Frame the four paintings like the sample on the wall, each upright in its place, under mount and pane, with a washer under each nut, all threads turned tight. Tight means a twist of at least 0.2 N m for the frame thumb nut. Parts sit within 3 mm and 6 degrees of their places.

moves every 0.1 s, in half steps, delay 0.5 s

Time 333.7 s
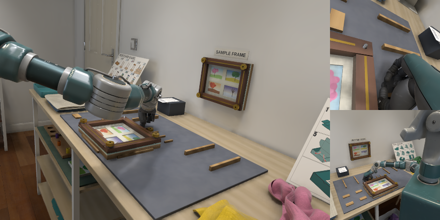C516 R484596500500600500487500599004t518532606i518560608m506544566r490541559l479540553e467536399

R471444505500470500500
R461470507500458500500
R458488509500452500500
R454498511500450500500
R454500511500450500500
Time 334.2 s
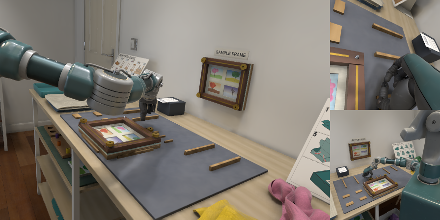C516 R483584500500600500486500599005t518533606i518560608m506545564r490541558l479541552e468533398

R453500509500450500500e492502544
R455500508500452500500
R461498507500458500500
R468500506500466500500
R479498503500478500500
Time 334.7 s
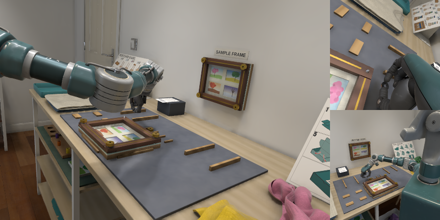C516 R474578503500600500450500586005t518533606i518560608m506545564r490541558l479541552e467532404

hold
hold
hold
hold
hold
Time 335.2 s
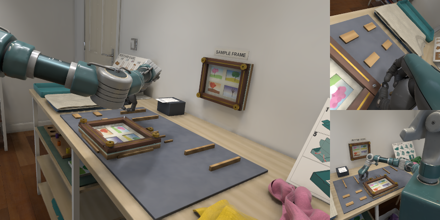C516 R464579505499600500422500562005t518533606i518560608m506545564r490541558l479541552e465533414

R495512494
R492524488
R491528486
R494520492i501495498r499501499
R494512496
hold
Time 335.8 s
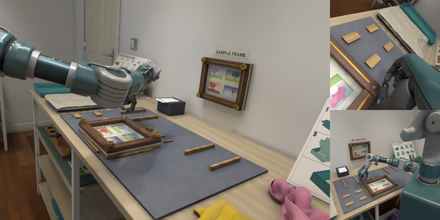C516 R464579505499600500421500561005t518533606i518560608m506545564r490541558l479541552e465533415

hold
hold
hold
R498500501
R498502501
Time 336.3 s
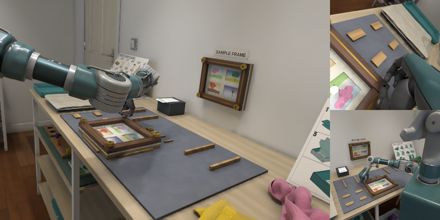C516 R463584503499600500421500561005t518533606i518560608m506545564r490542557l478541552e465536413

R498504501
R497506499
R497508499
R497508499
R497506499
R497506499
hold
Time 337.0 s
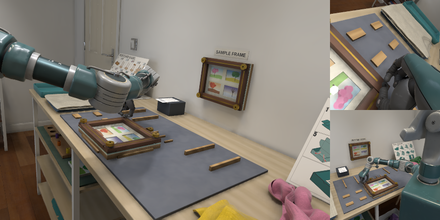C516 R463585503499600500421500561005t518533606i518560608m506545564r490542557l478541552e465536413

R497498499
hold
hold
hold
Rt500502499i501495497
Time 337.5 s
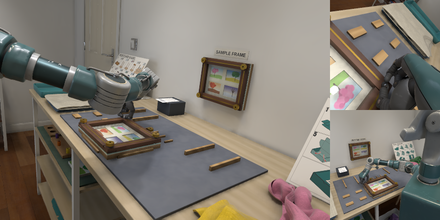C516 R463587503499600500421500561005t518532607i518560608m506545564r490542557l478541552e464537413

hold
Ri501496497
Rt500501499i500498499
R497496499t500500499i500501501
Rt500499500i500502501
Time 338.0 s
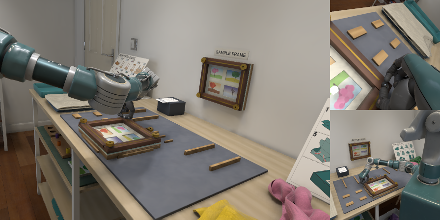C516 R463587503499600500421500561005t518532606i518560608m506545564r490542557l478541552e464537414

R497494499t500498500i500502500
R497494499t499495501i499506500m500499502r500500502l500500502
R497492499t499491501i499509499m500499505l500500503
R497480499t499494501m500500506r501497504l500500503
R497460499t499497499i499504500m500500506r500497504l501498503
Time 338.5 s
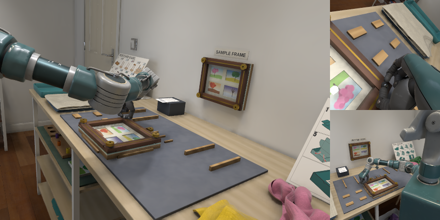C516 R463587503499600500421500561005t518532606i518560608m506545564r490542557l478541552e464537413

R506450495502512499500t500500499m500500505r500498504l501498503
R518454491500530500500l501499503
R534470488500548500500r500500502l500500502
R543486488500558500500l500500502
R546498485500564500500r500501501
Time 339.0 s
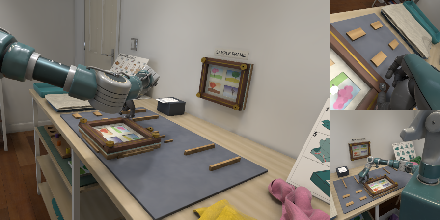C516 R463584503499600500421500561018t517524608i517569607m506544570r490540561l478541555e465536413

R546500485500566500500r500501501
R546500485500566500500r500501501e508486456
R547498487500564500500e506482462
R549496486500564500500
R548498484500566500500
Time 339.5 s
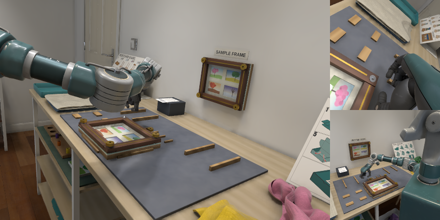C516 R471576501500600500447500585018t517524607i517570608m506544574r490539565l479539559e467533405

R546502485500566500500
R544504486500566500500
R539526488500554500500
R527556492500540500500
R514568496500524500500
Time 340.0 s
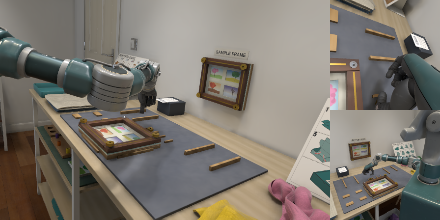C516 R484576497500600500502500600018t517524607i517570608m506544574r490540566l479539560e469529394

R504558498
R499532498
R497512499
hold
hold
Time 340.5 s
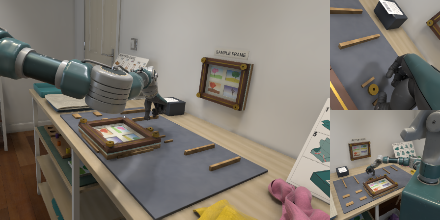C516 R494584495500600500546500589018t517524607i517570608m506544574r490540566l479539560e469530391

hold
R496502500
R494506501
R492508502
R494508501498500501500
R494510501
R496510500
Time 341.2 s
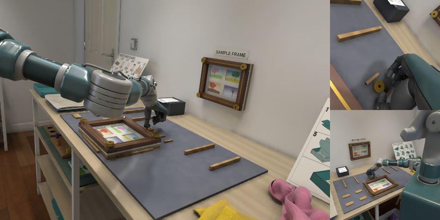C516 R494590494500600500548500588018t517524607i517570608m506544574r490540566l479539560e468533392

R497510499
R497510499
R497510499
R497510499
R497510499
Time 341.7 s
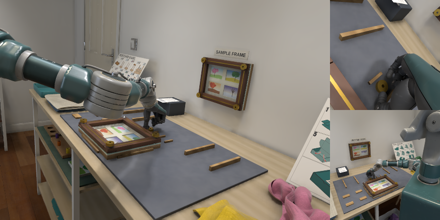C516 R493592495500600499548501588018t517524607i517570608m506544574r490540566l479539560e468533393

R497510499
hold
R497498499
hold
hold
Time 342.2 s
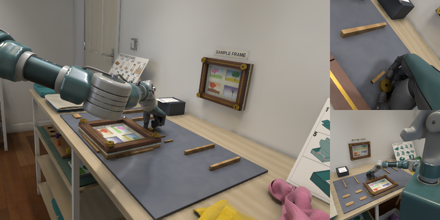C516 R493595495500600500548501588018t517524607i517570608m506544574r490540566l479539560e468535393

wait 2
Ri500501500
Rt500503500i500497500
R497498499t501505500i501495500
R497496499
Rt500503500i500495500
Rt499498499i500499499
Rt500501498i501497498m500500499r500500499l500500498
Rt500504498i501495498m500500497r500500497l501500497
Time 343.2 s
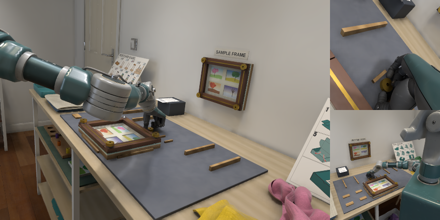C516 R493596495500600500548501588016t517525607i517569608m506544574r490540566l479539560e468535393

Rt501505498
Rt501506498i501494498m500500497r500500497l501501497
Rm500500497r500500497
Rt500506499i501493498m500500497l500500498
Rm500500497r500500497l500500498
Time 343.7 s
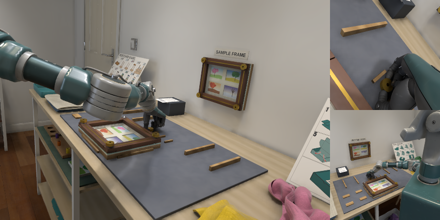C516 R493596495500600499548501588012t517527606i518565607m506544573r490540565l478539559e468535393

Ri501493497m500500497l500500498
R497496499t500503499i500495498m500500497r500501497l500501498
R497486499t500502499i500497498m500500497l500501498
R497472499m500501499r500501499l500501499
R497454499r499501500
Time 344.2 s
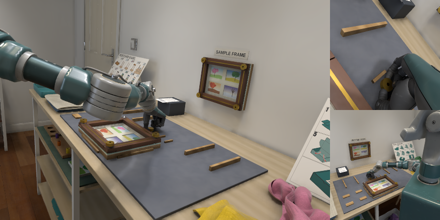C516 R493596495500600500548501588010t518529606i518564608m506544568r490540561l479540555e468535393

R496438500500498500500m500500501l500500501
R490428502500488500500
R482430504500478500500
R471452509502462499500
R461480512500452500500
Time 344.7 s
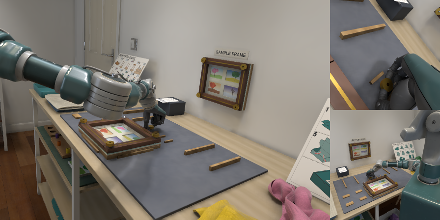C516 R493593495500600500548500588011t517529607i517565608m506544564r490541558l478541552e468534393

R459496513500446500500i501495499m500500501
R458498513500444500500
R459498513502444499500
R458500513502444499500
R458500513500444500500e497504535
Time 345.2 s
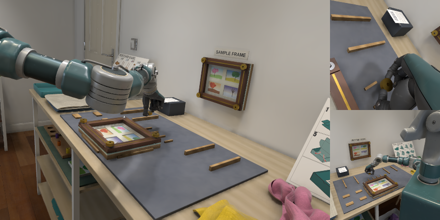C516 R489578496500600500530500595011t517529607i518565608m506544565r490542558l478541553e469530392

R458498513500444500500
R459498513500444500500
R458498513500444500500
R458498513501444497500
R459498513501446497500
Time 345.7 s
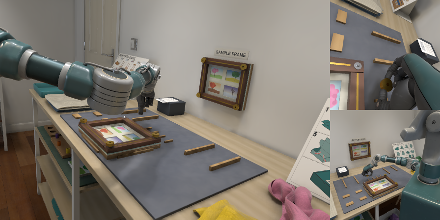C516 R479578500500600500482500598011t517529607i518564608m506544566r490542558l478541553e468532397

R465498510500452500500
R471498509500462500500
R482500504500478500500
hold
R497498499500498500500
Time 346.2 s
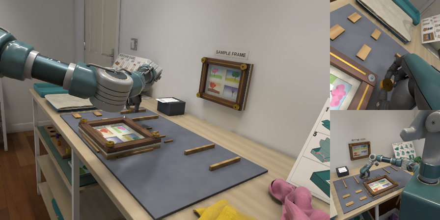C516 R469578504500600500437500578011t517529607i518564608m506544566r490542558l478541553e467533408

hold
hold
R494512492
R489524485
R489526485
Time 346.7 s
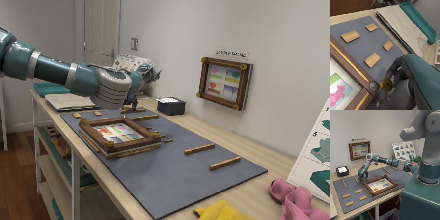C516 R465579505500600500421500561011t517529607i518564608m506544566r490542558l478541553e464534416

R493520490
R496510495
R496504497
hold
hold
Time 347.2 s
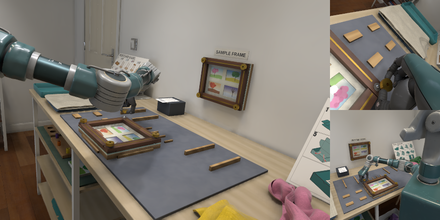C516 R464582504500600500421500561011t517529607i518564608m506544566r490542558l478541553e464535415

R497500499
R498502501
R498504501
R498504501
R497506499
R497508499
R497508499t501503499i501495497m500500499
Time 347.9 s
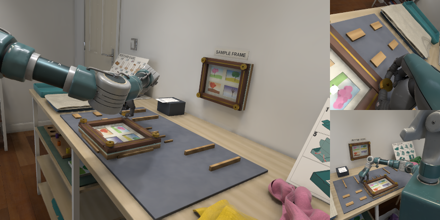C516 R463584503500600500421500561011t517529607i518564608m506544566r490542558l478541553e464537413

Rt501502499i500496498
R497498499
Rt500503499r500501499l501500499
Rm500501499
hold
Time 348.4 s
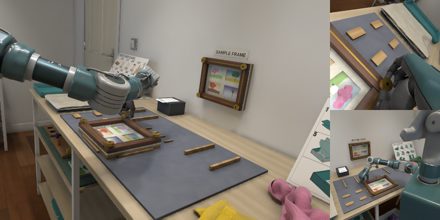C516 R463586504500600500421500561010t517529606i518564608m506544566r490542558l478541553e464537414

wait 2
Rt500502499
Rt500501500i500499500
Rt500499500i500501500
Rt500498500i500501500
R497500499t500498500i500502500
Rt500497500i500502500
Rt499494500i499506500m500500502r500499501l500500501
Rt497489502i498510500m500499505r500500502l500499502
Rt497486507i498514506m500499507r500498506l501497503
Rt498486512i499516514m500499506l501498504
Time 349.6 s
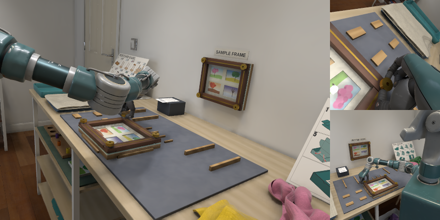C516 R463586504500600500421500561012t518528607i518565608m506545564r490542557l479541552e464537414

Rt499488514i499513515m500500504r500500504
Rt500489512m500500503r500500502l500500502
Rt499488507i500502504r500500502l500500502
Rt499488502r500500502
R506524493t499488500r500500502l500500502
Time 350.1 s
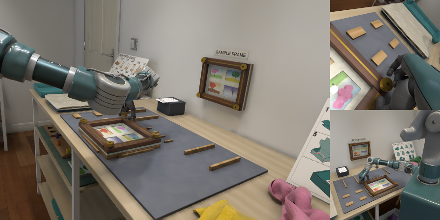C516 R463586504500600500421500561032t515515611i515579612m506544570r490541561l479539555e464537414

R504516494t501489499
R502506495t502488499
R500494496t501489499
R497484495
R497478493t499498500
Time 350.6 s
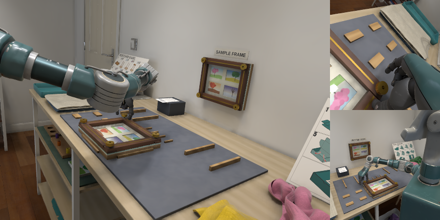C516 R463582504501600500421501561040t516512624i515590626m506544574r490540565l479539559e464536415

R497480493t498503501
R501488493
R501494493t499503501
hold
hold
